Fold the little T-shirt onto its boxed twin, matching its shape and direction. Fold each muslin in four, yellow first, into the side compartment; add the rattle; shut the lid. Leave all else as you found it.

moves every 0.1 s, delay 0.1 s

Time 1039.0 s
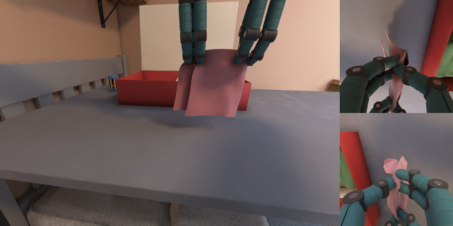C522 R534502325494598518483517403000t500493642i512507644m488507644e604453281 L511501328511598516513483598000t500504642i512495645m488494645e433465312 E508522

hold
hold
hold
hold
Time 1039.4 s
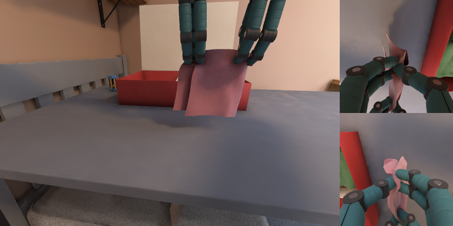C522 R534502325494598518483517403000t500493642i512507644m488507644e604453281 L511501328511598516513483598000t500504642i512495645m488494645e433465312 E508522

hold
hold
R500496502502500500500 L500496502502500499500
R500491504504500500500 L500492503504500499500
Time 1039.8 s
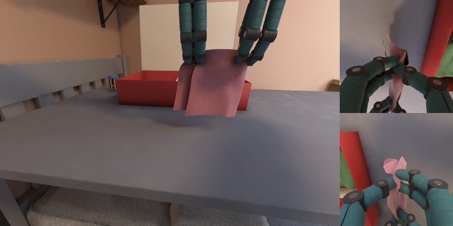C522 R534502325494598519483517403000t500493642i512507644m488507644e604452281 L511501328511598516513482598000t500504642i512495645m488494645e433465312 E508522

R499488505505500499500 L499489505505500499500
R499488506506501499500 L499488507505500499500
R499487509506501499500e498489499 L499486509506499499500
R500486510507501499500e497488499 L499486510507499499500
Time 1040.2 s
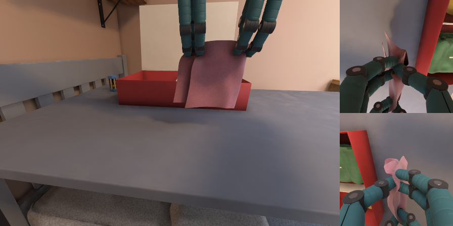C522 R534496328496596528483526405000t500493642i512507644m488507644e603449280 L510495332513596525512474596000t500504642i512495645m488494645e432462311 E508522

R500486512508500499500e497493500 L499486511508500499500
R499486513508500499500 L499486513508500499500
R499488515508501499500 L499488515508499499500
R499489516508501499500 L499489517508499499500
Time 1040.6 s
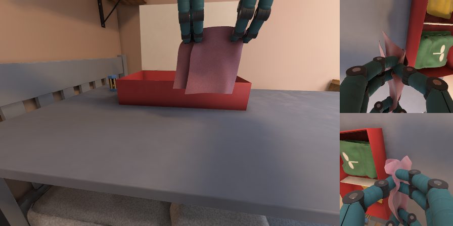C522 R534490334497592538483538409000t500493642i512507644m488507644e602446280 L510489337514592536511463592000t500504642i512494645m488494645e431458311 E508522

R499489518507501498500 L499490519508499499500
R499490519507501498500 L499491519507499499500
R499492520507500499500 L499492520507500499500
R499493520507500500500 L499492520507500499500
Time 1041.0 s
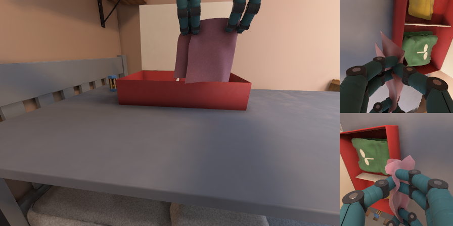C522 R533486342500588548483547413000t500494642i512507644m488507644e599445282 L510485346515588546509453588000t500504642i512494645m488494645e430457311 E508522

R500494519506501499500 L500494519506499499500
R499495518506501499500 L500495518505499499500
R499496516505500499500m500488495 L499497516504500499500
R500497513504500500500 L499497513504500499500
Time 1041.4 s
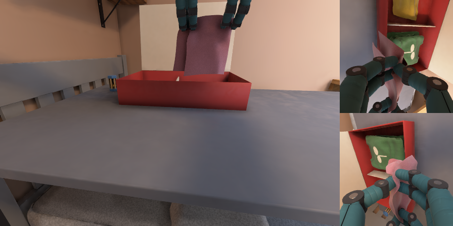C522 R533484350501584555483554418000t500494642i512507644m488507644e597445283 L509482354516584552508446584000t500504642i512494645m488494645e430456311 E508522

R500498508 L500499508
Rt500516492i500488495
L500500500
hold
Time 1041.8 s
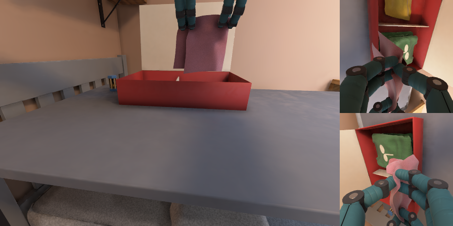C522 R533483352501583556483556419000t500494642i512507644m488507644e597446284 L509482356516583554508444583000t500504642i512494645m488494645e430456311 E508522

Ri500487494m500487494
Rt500516491i500486494
B505501504
B517504513
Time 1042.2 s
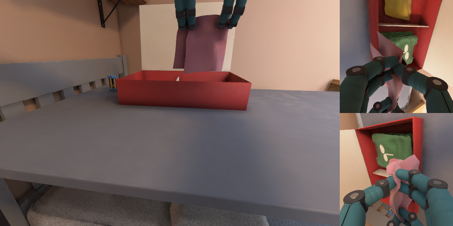C522 R532483353501582557483556419000t500494643i512506645m488507645e596446285 L509482356516583554507444583000t500504642i512494645m488494645e430456311 E508522

B532509524
Rt500517491 B544513532
B551514537
B549514536
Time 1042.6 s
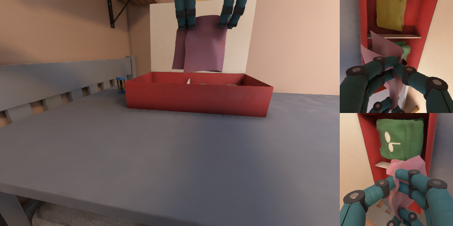C521 R527482361500582557483556419000t500494643i512506645m488507645e590444297 L503481364515583554507444583000t500504642i512494645m488494645e423455321 E508522

B540511530
B527508521
Rm500486494 B512503509
hold
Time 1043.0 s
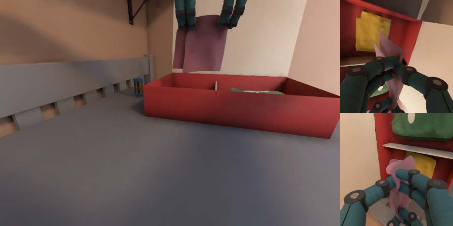C522 R532483356500583556484555418000t500494643i512507645m488507645e597445287 L508482359515583554506445583000t500504642i512494645m488494645e430456312 E508522

hold
hold
Ri500485493
hold
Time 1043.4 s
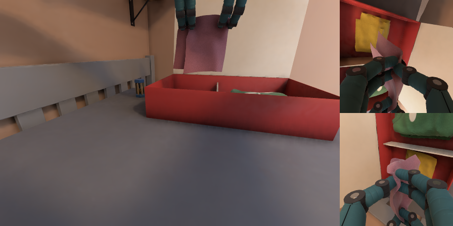C522 R533482351501583556483556419000t500494643i512506645m488507645e598445283 L510481354516583554507444583000t500504642i512494645m488494645e431455309 E508522

hold
hold
hold
hold
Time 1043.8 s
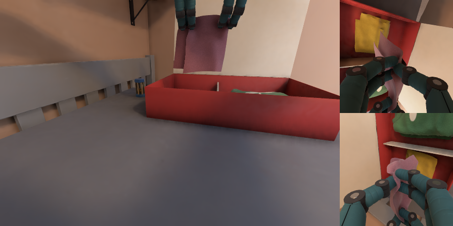C522 R534482351501583556483556419000t500494643i512506645m488507645e598445282 L510481354516583554507444583000t500504642i512494645m488494645e431455309 E508522

hold
hold
hold
hold
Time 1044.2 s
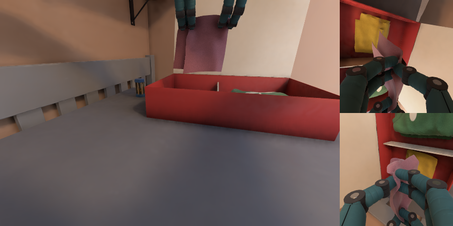C522 R534482351501583556483556419000t500494643i512506645m488507645e598445282 L510481354516583554507444583000t500504642i512494645m488494645e431455309 E508522

hold
hold
hold
hold
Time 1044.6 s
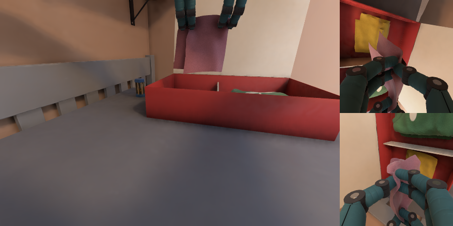C522 R534482351501583556483556419000t500494643i512506645m488507645e598445282 L510481354516583554507444583000t500504642i512494645m488494645e431455309 E508522

hold
hold
hold
hold
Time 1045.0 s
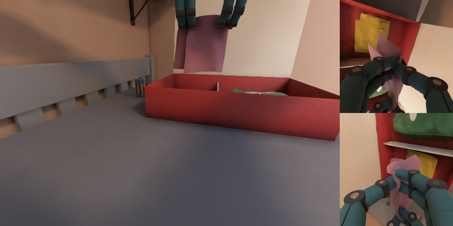C522 R534482351501583556483556419000t500494643i512506645m488507645e598445282 L510481354516583554507444583000t500504642i512494645m488494645e431455309 E508522

hold
hold
hold
hold
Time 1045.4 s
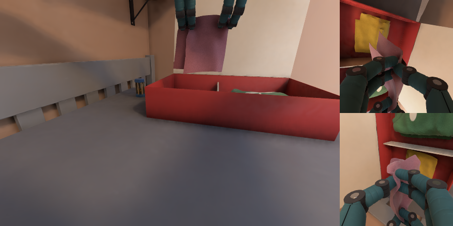C522 R534482351501583556483556419000t500494643i512506645m488507645e598445282 L510481354516583554507444583000t500504642i512494645m488494645e431455309 E508522

hold
hold
hold
hold
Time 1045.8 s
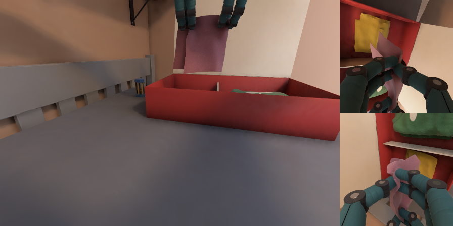C522 R534482351501583556483556419000t500494643i512506645m488507645e598445282 L510481354516583554507444583000t500504642i512494645m488494645e431455309 E508522

hold
hold
hold
hold
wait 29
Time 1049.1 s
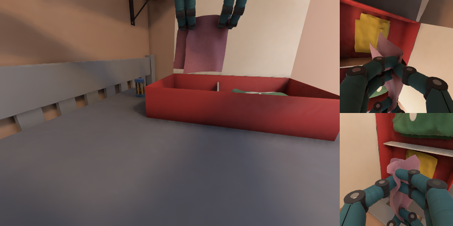C522 R534482351501583556483556419000t500494643i512506645m488507645e598445282 L510481354516583554507444583000t500504642i512494645m488494645e431455309 E508522

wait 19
R498501505500501500500 L499500506500501500500
R497501510500502500500 L497501512500502500500
R496502513500503500500 L496502514500502500500
R496502514501503500500 L496502514501502500500
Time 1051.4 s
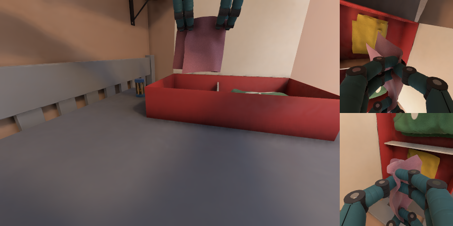C522 R532483355503583556480556419000t500494643i512506645m488507645e595445284 L509481359517583554509444583000t500504642i512494645m488494645e430456309 E508522

R496503513501503500500 L496502515501502500500
R496504513500503500500 L497502515501502500500
R496505514500503500500t500518490 L497503515500503500500
R497505514501503500500 L498504515500503500500
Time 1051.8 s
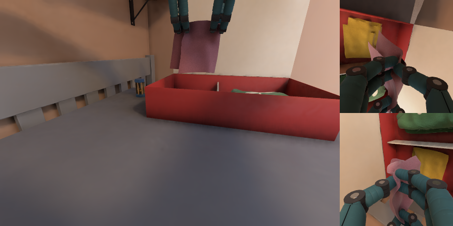C522 R531484361505582557477556421000t500494643i512506645m488507645e590446287 L508483365519582553513444582000t500504642i512494645m488494645e430457309 E508522

R498505513501503499500 L498505515501502500500
R499506513500503499500 L499505514501503499500
R500506513501503500500 L499505514501503500500
R500507513501503500500 L500506514501503500500
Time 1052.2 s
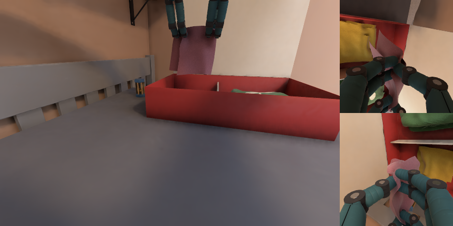C522 R530487367508582557474557422000t500494643i512506645m488507645e585448289 L507485372521582553516443581000t500504642i512494645m488494645e430458309 E508522

R502508513500503500500 L501507514501503500500
R503509513 L502507514
R504510514 L503508514500501500500
R505512514501500500500 L504510514
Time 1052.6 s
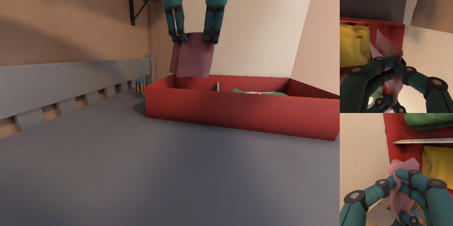C522 R531490372509582557472557423000t500494643i512506645m488507645e582450290 L508487377523582553518443580000t500504642i512494645m488494645e433460309 E508522

R505514514 L504512515
R504515513 L504514515
R503514510 L504515513
R503515507500500500500 L503515511
